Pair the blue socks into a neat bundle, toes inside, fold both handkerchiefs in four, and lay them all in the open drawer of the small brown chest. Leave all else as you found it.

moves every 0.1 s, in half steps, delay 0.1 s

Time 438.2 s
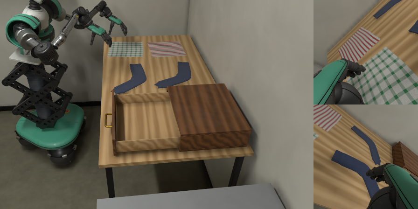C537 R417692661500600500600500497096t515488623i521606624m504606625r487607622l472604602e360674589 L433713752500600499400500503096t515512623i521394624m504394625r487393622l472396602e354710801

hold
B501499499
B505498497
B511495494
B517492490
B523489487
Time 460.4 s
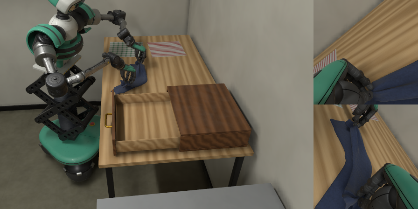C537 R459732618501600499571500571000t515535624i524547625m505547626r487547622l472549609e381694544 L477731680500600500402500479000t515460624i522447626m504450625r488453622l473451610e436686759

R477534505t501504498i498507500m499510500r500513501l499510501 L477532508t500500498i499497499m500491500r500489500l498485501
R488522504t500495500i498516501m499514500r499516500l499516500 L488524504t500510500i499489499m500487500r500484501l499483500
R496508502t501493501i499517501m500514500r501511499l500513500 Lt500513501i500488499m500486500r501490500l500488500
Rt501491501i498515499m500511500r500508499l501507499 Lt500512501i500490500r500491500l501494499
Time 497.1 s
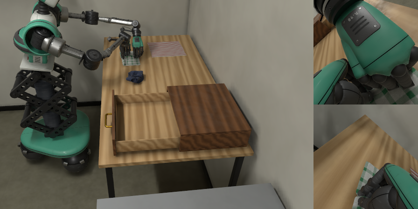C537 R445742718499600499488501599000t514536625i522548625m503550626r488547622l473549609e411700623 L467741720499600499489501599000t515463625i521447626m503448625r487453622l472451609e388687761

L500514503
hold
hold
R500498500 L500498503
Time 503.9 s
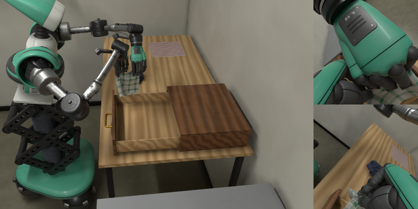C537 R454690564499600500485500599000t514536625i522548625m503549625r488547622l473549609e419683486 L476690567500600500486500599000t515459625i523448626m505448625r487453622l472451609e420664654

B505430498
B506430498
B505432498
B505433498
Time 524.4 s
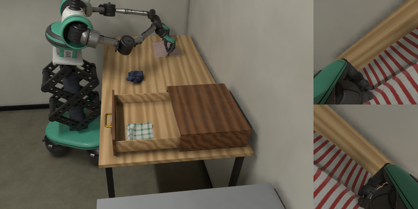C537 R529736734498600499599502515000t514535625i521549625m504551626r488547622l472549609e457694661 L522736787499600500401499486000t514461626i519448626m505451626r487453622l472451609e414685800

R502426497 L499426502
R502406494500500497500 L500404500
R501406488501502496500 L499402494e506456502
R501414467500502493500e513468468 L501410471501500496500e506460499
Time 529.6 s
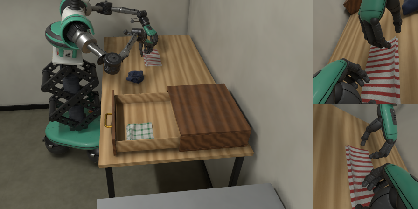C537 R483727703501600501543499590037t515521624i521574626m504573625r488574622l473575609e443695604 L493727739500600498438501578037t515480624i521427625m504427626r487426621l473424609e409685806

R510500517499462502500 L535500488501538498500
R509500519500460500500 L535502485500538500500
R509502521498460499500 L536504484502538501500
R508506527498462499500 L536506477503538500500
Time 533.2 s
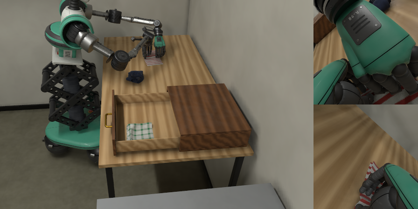C537 R484742722500600498487502599021t515522624i521556626m504559625r487553622l472560609e451703627 L506742724499600499488501599007t514466624i521444625m504444625r487443622l472441610e428689772

Ri500494499m500496500r500494499l500496500 Lt501494500i500505500m500505500r500505500l500506500
Ri500493499m500496500l500496500 Lt501492499i500507499m500505500r500505500l500506500
Rm500496501l500496500 Lt501497499i500502499m500505500r500505500l500505499
R501512498m500496500l500496500 Lm500506500r500504500
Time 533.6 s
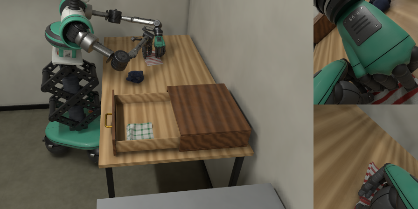C537 R484742722500600498487502599013t514523624i521549625m504553625r487547621l472555609e451703627 L506741724499600499488501599002t514465626i521447626m504448626r487449622l472449610e428688772

Rm500496500l500495500 Lt501489497i499506498m500502499
R501514498i500499500m500496500 Lt502480494i499509497m501503498
Rt501509499m500501500 L502512504t503472490i499512495m501504497
R501512498t502518497i499495498m500499499 Lt503471489i499513495m501506497
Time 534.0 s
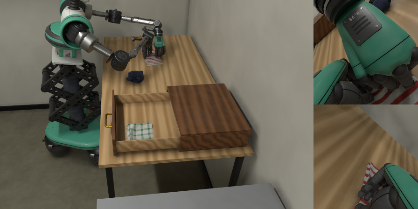C537 R484742722500600498487502599010t514523624i521547625m504548625r487547621l472550609e451703627 L506741724499600499488501599000t515464625i521450626m504449626r487453622l472451609e428689772

R501512498499500502500t503527493i499490496m500496498
Rt503525493i499490496 L500514500
Rt503519493m500495498 Li497514494
Rm500495498
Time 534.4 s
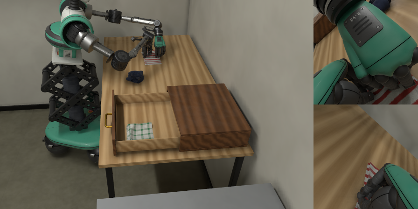C537 R484742722500600497487503599000t515536623i523542623m504548624r487547621l472549609e451703627 L506741724499600499488501599000t515463625i523450626m504448626r487453622l472451609e428688772

Rt503519493m501494498
Lt503472489
R501508498 L500510503
R501496498 L500498503500500500500
R500480497 L502484501m500508496
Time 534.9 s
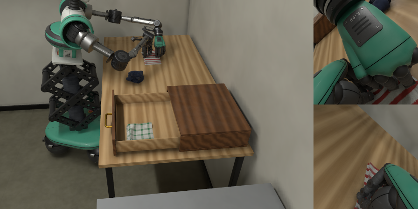C537 R484742722500600498487502599000t515536623i523542623m505547624r487547621l472549609e451703627 L506741724499600499488501599000t515463625i522449626m504448626r487453622l472451609e428688772

R498468499m500493497 L502470501
R497462500t503519493 L500464500
R497476500 L500474500t502473489
R500490500
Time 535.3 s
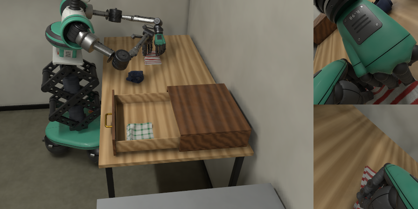C537 R484737721499600497487503599000t515537623i523542623m504547625r487547621l472549609e452701626 L507737724499600499488501599000t515462625i522449626m503449626r487453622l472451609e428687774

Rt503519493
hold
Ri496494497
hold
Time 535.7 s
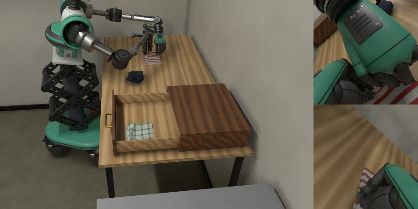C537 R484736721499600497487503599000t515537623i523542623m504547625r487547621l472549609e452700627 L507735724499600499488501599000t515462625i522449626m503449626r487453622l472451609e428686773

R500484500 L500484500
R500454500i499490496 L500454500
R500430500501500498500 L500428500501498498500
R500422500503500500500 L497420500
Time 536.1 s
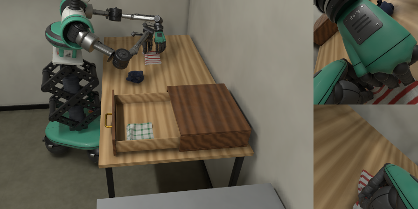C537 R484732721499600497487503599000t514537623i520545624m504547625r487547621l472549609e453699627 L507731724499600499488501599000t515462625i522449626m503449626r487453622l472451609e429685774

R498420503 L496420502
R494420508t503519493 L493420507e502462514
R487422518502498501500 L485422518e495464528
R478426528502496501500 L474426533502496501500
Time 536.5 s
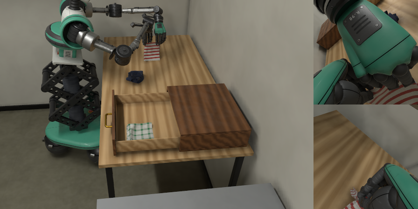C537 R484715722500600499487501599000t515537623i522544624m504547625r487547621l472549609e456693628 L506715725500600500487500599000t515462625i522449626m503449626r487453622l472451609e429678777

R463434545 L462434547500494500500
R452446557500494500500e516470543 L450444560499494502500
R444458566500494500500 L443456570499494502500
R440464571500494500500 L441464576499494502500
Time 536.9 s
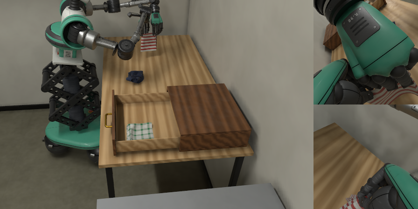C537 R477702730500600499484501599000t515538623i522544624m504548626r487547621l472549609e459688636 L499701734500600500484500599000t515462625i522449626m503449626r487453622l472451609e424674788

R438468574500492500500 L437472578500494500500e443498577
R438470574500492500500 L436472580500494500500
R437472573502492501500 L436470580500492503500
R437472573503494500500 L437470578500492503500
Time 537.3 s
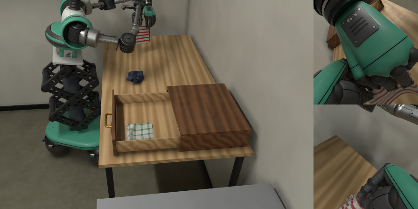C537 R465695745500600499479501598000t515538623i522544624m504548626r487547621l472549609e461683649 L486694750501600500479500598000t515462625i522449626m503449626r487453622l472451609e412674804

R451478556501496498500 L450478560
R475488529500498500500 L475490532
L495498507
hold
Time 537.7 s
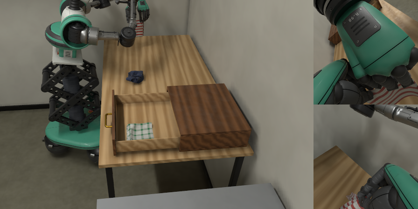C537 R455691757500600499476501597000t515538623i522544624m504548626r487547621l472549609e460680660 L476690762500600500476500597000t515461625i522449626m503449626r487453622l472451609e402674813

hold
hold
hold
L499500502
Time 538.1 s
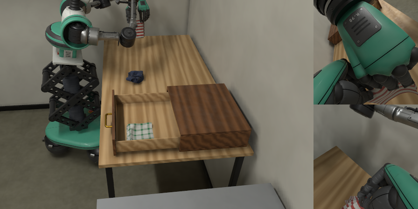C537 R455691756499600500476500597000t515538623i522544624m504548626r487547621l472549609e460680660 L477690762500600500476500597000t515461625i522449626m503449626r487453622l472451609e403674813

R500500500
hold
hold
hold
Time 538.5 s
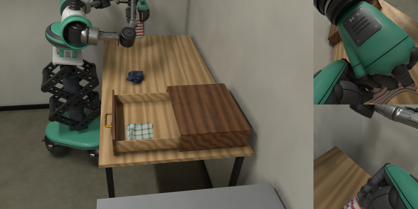C537 R455691756499600500476500597000t515538623i522544624m504548626r487547621l472549609e460680660 L477690762500600500476500597000t515461625i522449626m503449626r487453622l472451609e402674813

hold
hold
hold
B500499500
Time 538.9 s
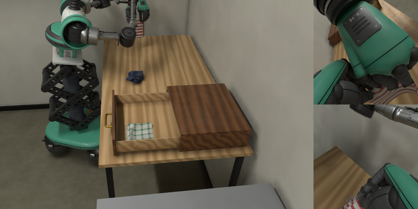C537 R455691756499600500476500597000t515538623i522544624m504548626r487547621l472549609e460680660 L477690762500600500476500597000t515461625i522449626m503449626r487453622l472451609e402674813

B499496499
L498498499 B498490499
B496484498
B495478498
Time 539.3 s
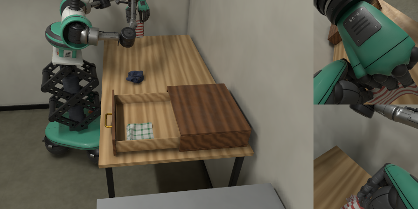C537 R455691755499600499476501597000t515538623i522544624m504548626r487547621l472549609e460680658 L477690760500600500476500597000t515461625i522449626m503449626r487453622l472451609e403674811

R499498494 B493472496
B492467496
B491462495
B490458495
